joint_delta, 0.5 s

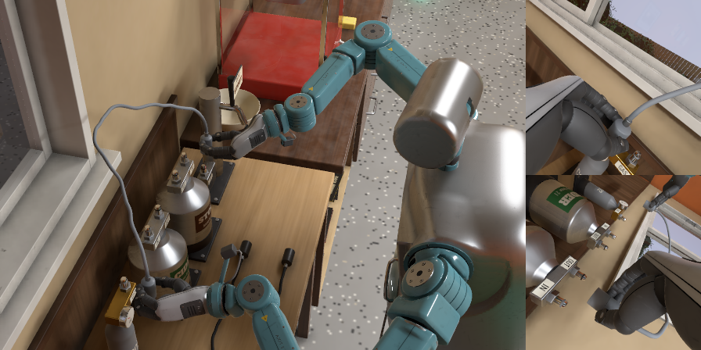R joints 110 52 -105 122 6 -36 10, 611 -131 1060, 96 -9 -25, 10 99 1, 20, tips 16 27 124, 17 62 125, 3 61 124. L joints 58 66 -50 127 9 -66 151, 603 291 1057, 81 -49 -31, -52 -86 1, 20, tips 10 -25 124, 19 -59 126, 3 -61 125. Torso joints 245. Base. Camera 196 1080 2148, 17 -71 -68, -97 -24 1

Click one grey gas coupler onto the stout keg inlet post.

R494503500490492513498485t502532487i503477490m501491496 L491496500497485500513485t507465487i501523489m501510495
